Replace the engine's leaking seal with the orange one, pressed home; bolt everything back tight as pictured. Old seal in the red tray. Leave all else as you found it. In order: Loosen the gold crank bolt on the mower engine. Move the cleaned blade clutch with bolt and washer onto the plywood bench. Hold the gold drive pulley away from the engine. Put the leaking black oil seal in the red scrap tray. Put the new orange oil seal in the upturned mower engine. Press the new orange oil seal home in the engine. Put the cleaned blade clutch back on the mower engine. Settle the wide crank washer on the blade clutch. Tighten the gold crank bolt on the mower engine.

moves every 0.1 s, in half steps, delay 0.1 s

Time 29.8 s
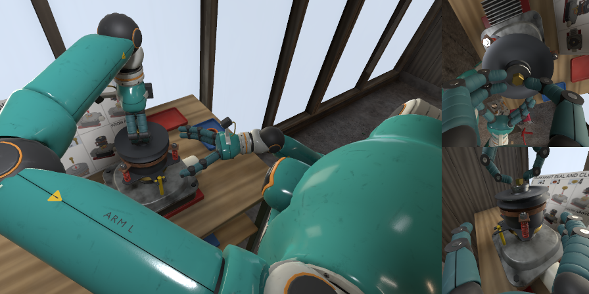C546 R485622362402511486487510599126t500418642i512580643m488580643e606654378 L459606363500600500484500599026t500522629i512479631m488479631e450560290

L500502500500606500500
L500502500500606498500
L500500500500606498500e500502500
L500500500502606499500
L500498500502608500500
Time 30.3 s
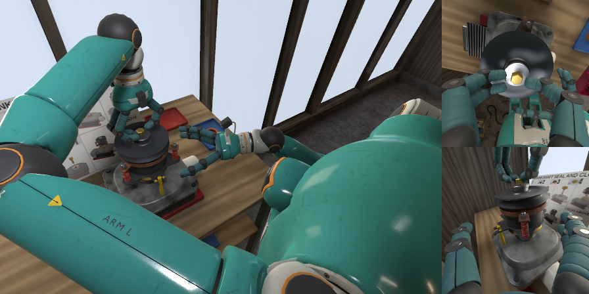C546 R485622362402511486487510599126t500418642i512580643m488580643e606654378 L459607363500600499575500566026t500522629i512479631m488479631e450562290

L500502500500608500500
L502500500500608500500
L500500500500606498500
L500500500500606498500
L500500500500606500500
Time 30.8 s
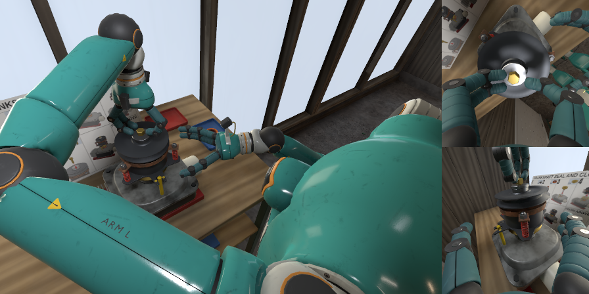C546 R485622362402511486487510599126t500418642i512580643m488580643e606654378 L459606363500600500596500472026t500522629i512479631m488479631e450563290

L500500500500600500500
L500500500500562500500
L500500500500522500500
L500500500
hold
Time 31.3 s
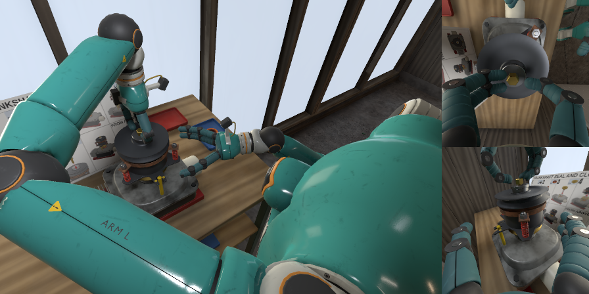C546 R485622362402511486487510599126t500418642i512580643m488580643e606654378 L459606363499600500557500418026t500522629i512479631m488479631e450564291

Lt500497500i500504500m500504500
Lt500496500i500505500m500505500
L500500500500498500500i500505500m500505500
Lt500497500i500505500m500505500
L500500500500498500500t500497500i500505500m500505500
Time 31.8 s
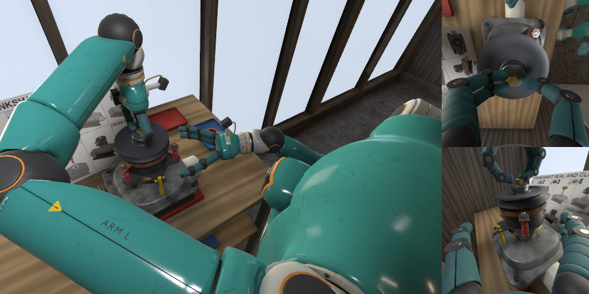C546 R485622362402511486487510599126t500418642i512580643m488580643e606654378 L459606363499600500558500418018t500519629i512484631m488484631e450564291

L500500500500496500500t500497500i500505500m500505500
Lt500496500i500500499m500500499
L500502498500498500500t500496500i500499499
Lt500496500m500499499
L500500498500498500500t500499500
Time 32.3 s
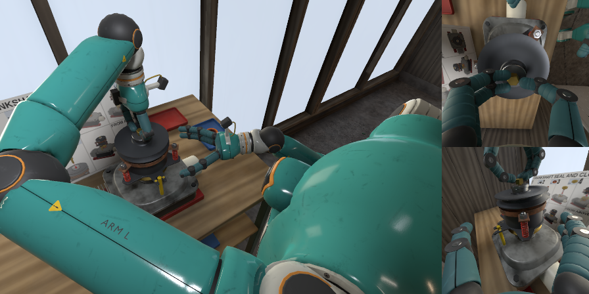C546 R485622362402511486487510599126t500418642i512580643m488580643e606654378 L459606363499600500559500420012t500514630i512485630m488486631e450564291

L500500500500490500500t500499498i500504499m500504499
L500500500500454500500t500496496i500507497m500507497
L500500500500416500500t500493495i500508496m500509496
L500500498500398500500m500508496
L499500498500394500500
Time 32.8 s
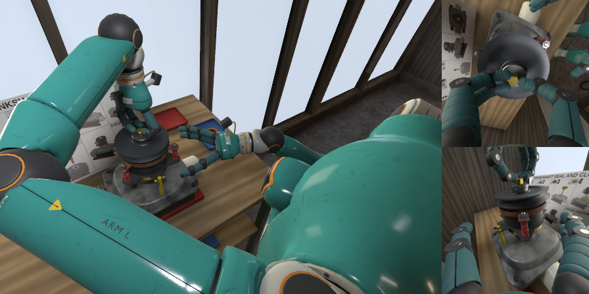C546 R485622362402511486487510599126t500418642i512580643m488580643e606654378 L459606363500600500588500452010t500513628i512486630m488486631e450564291

L499500498498392501500e500486498
L497500495498392501500
L497500495500392500500m500508496
L498500493500392500500
L498500493498394501500i500508496m500504498
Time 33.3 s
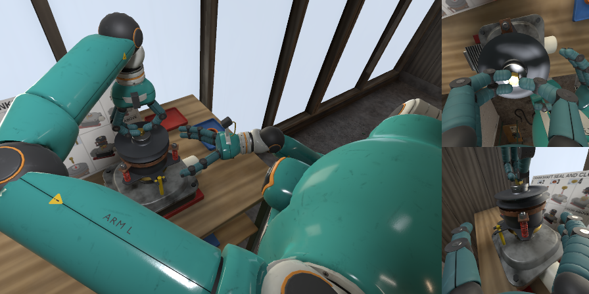C546 R485622362402511486487510599126t500418642i512580643m488580643e606654378 L459606364500600500588500548008t500513629i512486630m488490628e450562291

L498500493498394501500m500500501
L498502493498392501500
L498502493500392500500
L500502494500394500500m500502499
L500502492498394501500
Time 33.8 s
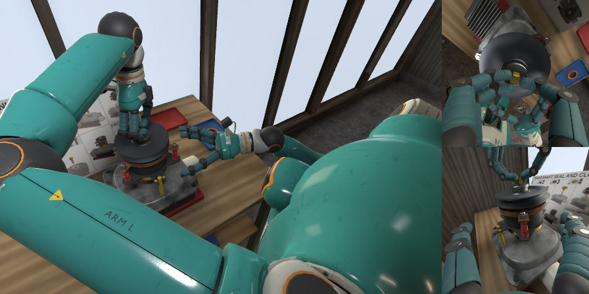C546 R485622362402511486487510599126t500418642i512580643m488580643e606654378 L459606364500600501508499600008t500515629i512487630m488491629e450560290

L500502492498392501500
L500502492498392500500i500506496
L500502492498394500500i500505497e501486494
L500502492498394500500
L500502490498392500500
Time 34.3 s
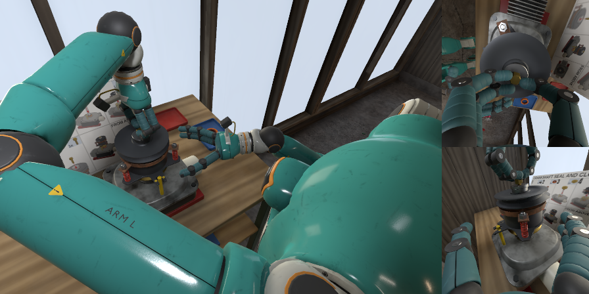C546 R485622362402511486487510599126t500418642i512580643m488580643e606654378 L459606364500600500421500561008t500515629i512488630m488492628e451557290

L502502490498392500500
L502502490498394501500
L502502490498394500500
L502502490498392500500
L504502491498392500500
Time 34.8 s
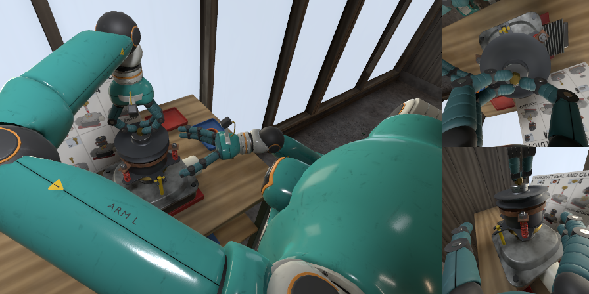C546 R485622362402511486487510599126t500418642i512580643m488580643e606654378 L459606364500600501406501466008t500514629i512487630m488491628e451555289

L506504491498394500500t500490495i500507496m500504498
L506504491498402500500
L506504493498438500500
hold
L507504496500496500500
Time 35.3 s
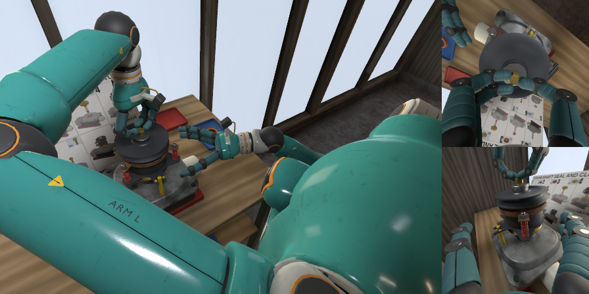C546 R485622362402511486487510599126t500418642i512580643m488580643e606654378 L458606363500600501457501410008t500513629i512486630m488490628e452552289

hold
hold
L502500499500500500500
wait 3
L500500500500500500500
hold
Lt500492496i500509496m500506497
hold
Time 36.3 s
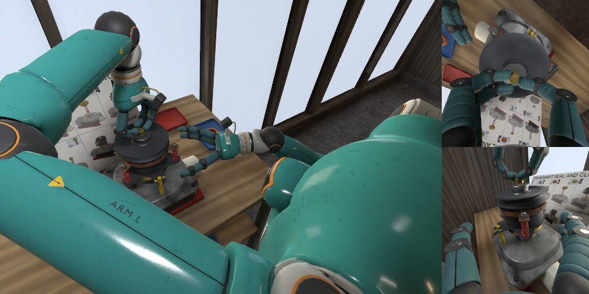C546 R485622362402511486487510599126t500418642i512580643m488580643e606654378 L458605363500600501458501409008t500513630i512486631m488490629e452552289

hold
L502502499500502500500t500496498i500504498m500503499
L505504497500504500500t500500499i500500499m500500499
L507504496498532500500t500502500i500498500m500498500
L507504496498574500500t500503500i500497500m500497500
L507504496500600498500t500505500i500496500m500495500
L509502496500608498500t500508500i500493500m500490502
